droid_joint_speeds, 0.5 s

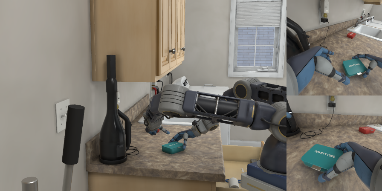R joints -3 77 -7 60 -83 -40 115, 905 7 233, -4 70 -72, 100 6 0, 81, tips 12 -14 101, 17 91 103, 3 92 104, -11 92 101. L joints 49 79 64 83 -45 13 37, 865 149 338, 11 -78 -62, -96 -24 12, 60, tips 13 11 103, 13 -87 104, 5 -37 62, -9 -34 55. Torso joints 692. Camera -393 1073 776, 83 -54 -16, -55 -84 0

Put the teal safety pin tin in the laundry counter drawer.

[0.00, 0.00, 0.00, 0.00, 0.00, 0.00, 0.00, 0.05, 0.000, -0.004, 0.000, 0.000, -0.012, 0.001, 0.000, -0.009, 0.001, 0.000, -0.009, -0.001, 0.00, 0.00, 0.00, 0.00, 0.00, 0.00, 0.00, 0.26, 0.000, 0.000, 0.000, 0.000, 0.000, 0.000, 0.000, 0.000, 0.000, 0.000, 0.000, 0.000, 0.000]
